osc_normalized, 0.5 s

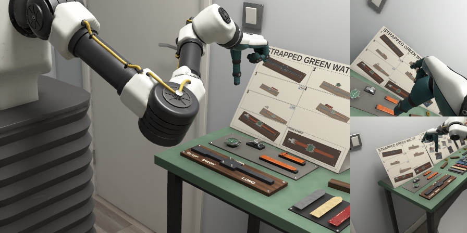R 481 -380 279, 36 -6 -93, 92 -11 37, 72, tips 15 -12 123, 15 106 124, 6 43 75, -10 40 66, -22 39 60. Base. Camera -590 -1049 631, 70 61 -37, 66 -75 2

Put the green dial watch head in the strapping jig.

[-0.056, 0.054, -0.312, 0.031, 0.225, -0.050, -0.48, 0.000, 0.000, 0.000, 0.000, 0.000, 0.000, 0.000, 0.000, 0.000, 0.000, 0.000, 0.000, 0.000, 0.000, 0.000, 0.000, 0.000, 0.000]
